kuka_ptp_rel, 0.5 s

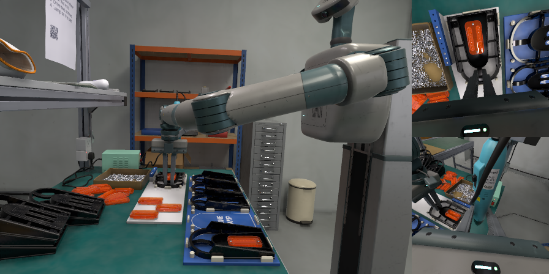R joints 73 74 -86 131 -146 45 -121, 622 -308 179, 76 28 -59, 34 -94 -1, 36. L joints 74 4 -87 75 74 -87 -18, 631 -69 22, 0 0 -100, -100 -2 0, 13. Torso joints 657. Base. Camera 531 885 328, -4 -99 -13, -100 3 4

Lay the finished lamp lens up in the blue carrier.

R: PTP_REL {A1 0.02, A2 -0.03, A3 0.02, A4 0.08, A5 -0.03, A6 0.12, A7 0.04}
R: GRIP(25.7)
L: PTP_REL {A1 3.74, A2 4.90, A3 2.43, A4 8.73, A5 3.62, A6 -4.24, A7 -5.45}
L: GRIP(0.1)
